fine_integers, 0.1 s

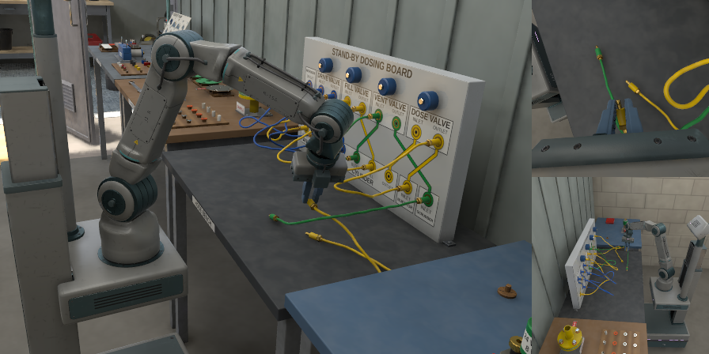R 407 -282 132, 11 39 -91, 94 -34 -4, 13. Base. Camera -189 -1175 604, 44 82 -37, 89 -46 4
40746,-28246,13155,-23269,-16179,-4618,1304,0,0,0

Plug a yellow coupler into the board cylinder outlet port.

39846,-27229,14200,-24815,-14078,-5124,0,0,0,0
